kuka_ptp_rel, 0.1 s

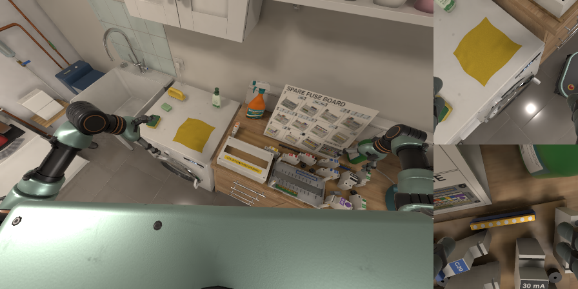R joints 15 53 54 51 -82 94, 415 -660 90, 0 0 -100, -53 -85 0, 108, tips 0 -63 146, 12 62 146, -12 62 146. L joints -3 52 131 62 -83 50, 437 269 257, 35 -32 -88, -92 -32 -25, 126, tips 0 75 145, 12 -74 147, -12 -74 147. Torso joints 926. Base. Camera 119 1 760, 49 1 -87, 3 -100 0

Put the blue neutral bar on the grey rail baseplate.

R: PTP_REL {A1 0.27, A2 -0.72, A3 -0.83, A4 -0.65, A5 0.62, A6 -0.37}
R: GRIP(107.5)
